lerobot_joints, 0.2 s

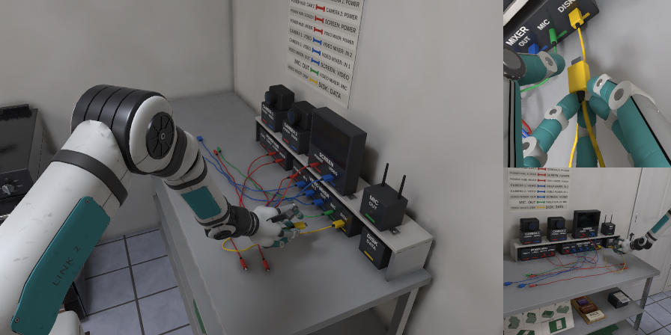R joints -46 59 91 -124 37 -23, 657 442 89, 83 15 -53, -54 1 -84, 26, tips 0 -44 147, 14 -5 150, 7 7 147, -6 8 148, -13 -4 150. Torso joints 790. Base. Camera 266 -199 755, 34 78 -53, 92 -40 0
{"j1.pos": -46.1, "j2.pos": 59.0, "j3.pos": 91.3, "j4.pos": -124.1, "j5.pos": 36.9, "j6.pos": -22.8, "grip.pos": 17, "thumb_x.pos": 0.0, "thumb_y.pos": -43.7, "thumb_z.pos": 146.7, "index_x.pos": 13.6, "index_y.pos": -5.2, "index_z.pos": 150.5, "middle_x.pos": 6.8, "middle_y.pos": 7.0, "middle_z.pos": 146.9, "ring_x.pos": -6.3, "ring_y.pos": 8.0, "ring_z.pos": 147.7, "little_x.pos": -12.7, "little_y.pos": -4.0, "little_z.pos": 149.6, "t1.pos": 790.4, "forward.pos": 0.0, "left.pos": 0.0, "turn_left.pos": 0.0}

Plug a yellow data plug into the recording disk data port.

{"j1.pos": -40.7, "j2.pos": 59.6, "j3.pos": 92.2, "j4.pos": -135.0, "j5.pos": 35.3, "j6.pos": -18.8, "grip.pos": 14, "thumb_x.pos": 0.0, "thumb_y.pos": -43.7, "thumb_z.pos": 146.7, "index_x.pos": 3.8, "index_y.pos": -3.5, "index_z.pos": 146.1, "middle_x.pos": 4.8, "middle_y.pos": 6.7, "middle_z.pos": 146.1, "ring_x.pos": -4.3, "ring_y.pos": 5.8, "ring_z.pos": 146.2, "little_x.pos": -4.8, "little_y.pos": -3.2, "little_z.pos": 145.9, "t1.pos": 790.4, "forward.pos": 0.0, "left.pos": -0.2, "turn_left.pos": 0.0}
